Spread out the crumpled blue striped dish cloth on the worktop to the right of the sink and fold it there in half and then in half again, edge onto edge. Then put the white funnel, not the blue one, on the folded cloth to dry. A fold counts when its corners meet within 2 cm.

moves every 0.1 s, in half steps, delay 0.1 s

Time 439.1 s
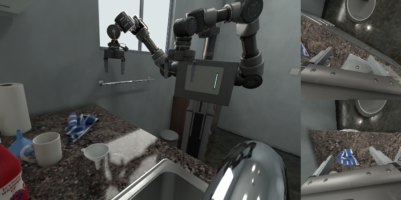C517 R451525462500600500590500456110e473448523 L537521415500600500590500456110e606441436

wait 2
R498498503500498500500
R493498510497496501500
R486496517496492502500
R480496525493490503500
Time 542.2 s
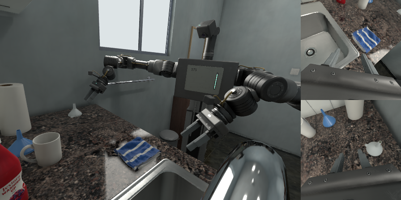C517 R410567454449572454432498573042e445511547 L538565359429570497495500600066e647524370

R431514564497536501500
R429524558497532501500
R439526546497524501500
R458520529499516502500
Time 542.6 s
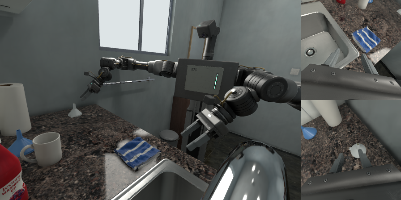C517 R396571467439572467452500588045e447515551 L538566359429570497495500600066e647524370

R478512514
hold
hold
hold
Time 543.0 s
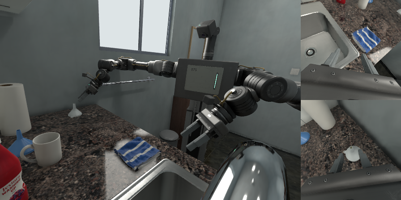C517 R392573470437571469456500590045e447516552 L538566359429570497495500600066e647524370

R500500500
R496506499500500500491
R489516495
R481528492500500500486
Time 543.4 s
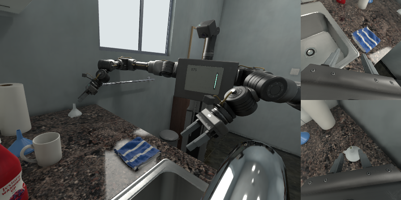C517 R391574470437571469456500590040e447516552 L538565359429570497495500600066e647524370

R474536489
R474538489500500500497
R476530488
R482524490
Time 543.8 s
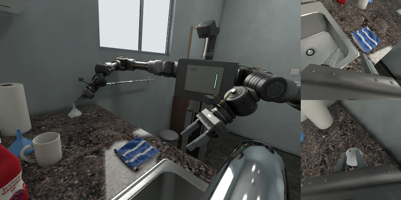C517 R386581468437571470456500590028e446515548 L538566359429571497495500600066e647524370

R486518493
R491512496
R495504497
hold
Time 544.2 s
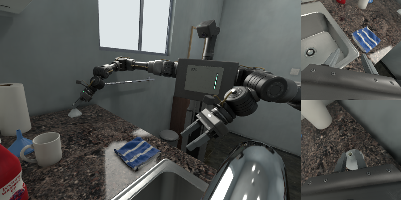C517 R383584466437571469456500590028e445515545 L538566359429570497495500600066e647524370

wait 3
R500498500500500500493
hold
hold
R502498501500500500493
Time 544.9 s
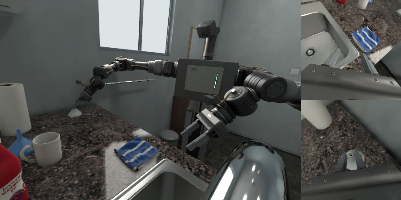C517 R383584466437571469456500590021e445515545 L538566359429570497495500600066e647524370

hold
R500498500500500500493
hold
hold
hold
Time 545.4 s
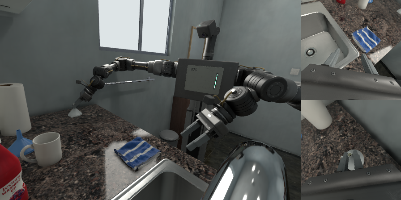C517 R383584466437571469456500590017e445515545 L538566359429570497495500600066e647524370

hold
R500486500
R500470500
R504448498
R513436492500498500500
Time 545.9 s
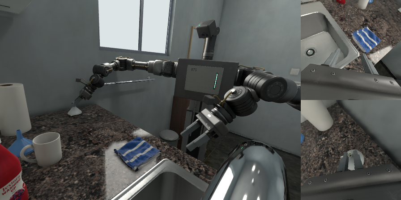C517 R383580466437571469456500590017e445515546 L538566359429571497495500600066e647524370

R535444473500492500500
R559466453500486500500
R579484435500482500500e495484475
R589494428500478500500e492480465
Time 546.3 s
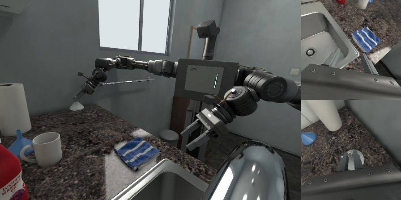C517 R392570459439571465450500587017e445513545 L538565359429570497495500600066e647524370

R594498424500476500500e493480461
R596498425500476500500e493480454
R596498425500476500500
R596498425498476499500
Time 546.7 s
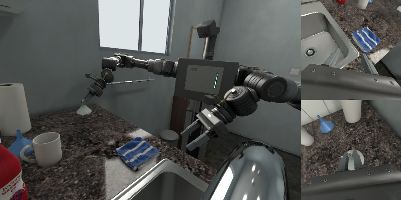C517 R411570444445571455437499577017e443509537 L538566359429570497495500600066e647524370

R596498425499476497500
R598498425501476498500e499478431
R596498425500476500500e502474426
R596498425500476500500e506476421
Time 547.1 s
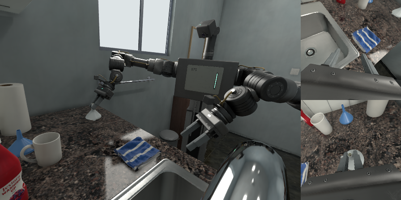C517 R431569428454571447425500566017e443505524 L538565359429571497495500600066e647524370

R597498426500476500500e510478419
R596498428500476500500
R596498428498476499500
R596498428498476499500
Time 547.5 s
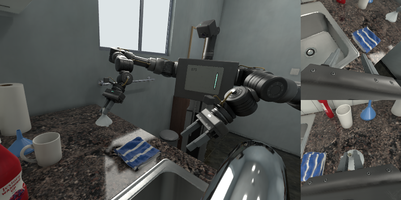C517 R451569413463571440415500552017e444500507 L538566359429570497495500600066e647524370

R597496426500476500500e527484412
R596498428500478500500e531486412
R598496425500476500500e535490415
R597498426500476500500e537496419
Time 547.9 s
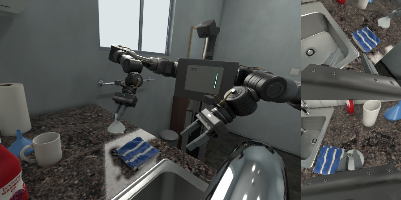C517 R471569398474571435407500537017e450497489 L538566359429571497495500600066e647524370

R596496428498476499500e540492425
R593500433498478499500e539502430
R579510443498480499500e535510439
R561524454500486500500e526522452
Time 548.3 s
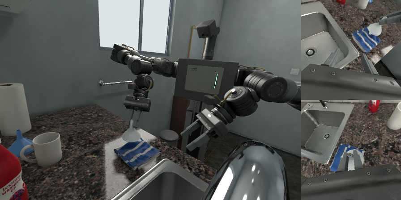C517 R490569383485571431402500522017e458497473 L538565359429570497495500600066e647524370

R534540475500492500500e513532470
R513546492e503534485
R500544500e497530498
R498536503e498526496
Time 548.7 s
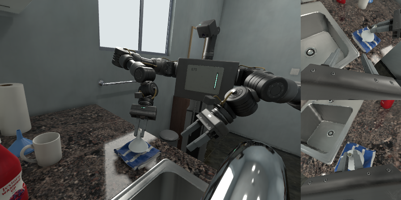C517 R497577378488571430401500516017e462502466 L538566359429570497495500600066e647524370

R499526502e498518499
R502516501
hold
R500502500
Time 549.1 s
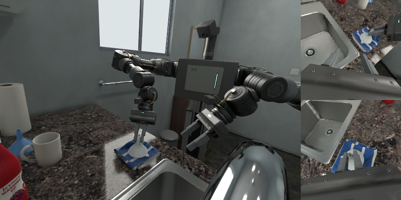C517 R497582378488571430401500517017e461506465 L538566359429570497495500600066e647524370

hold
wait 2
R500502500
R500502500500500500510
hold
